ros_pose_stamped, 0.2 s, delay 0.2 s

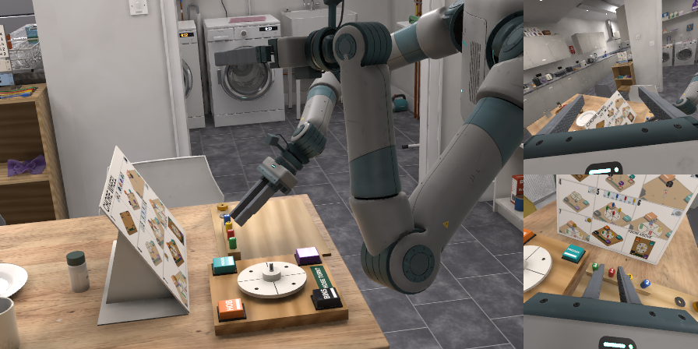R 655 -102 95, 71 30 -64, 39 -92 -1, 30. L 573 205 539, 70 -70 -14, -71 -70 -11, 128. Base. Camera 484 1402 738, 7 -94 -33, -100 -5 -6
right_pose: {position: {x: 0.6547, y: -0.1020, z: 0.0947}, orientation: {x: -0.888, y: -0.179, z: -0.415, w: 0.087}}
right_gripper: {position: 0.0302}
left_pose: {position: {x: 0.5726, y: 0.2053, z: 0.5391}, orientation: {x: 0.683, y: -0.325, z: 0.617, w: 0.216}}
left_gripper: {position: 0.1280}
base: {forward: 0.0000, left: 0.0000, turn_left: 0.000}

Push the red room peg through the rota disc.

right_pose: {position: {x: 0.6581, y: -0.1048, z: 0.0914}, orientation: {x: -0.888, y: -0.179, z: -0.415, w: 0.086}}
left_pose: {position: {x: 0.5727, y: 0.2055, z: 0.5391}, orientation: {x: 0.683, y: -0.325, z: 0.617, w: 0.216}}
base: {forward: -0.0001, left: -0.0001, turn_left: 0.000}
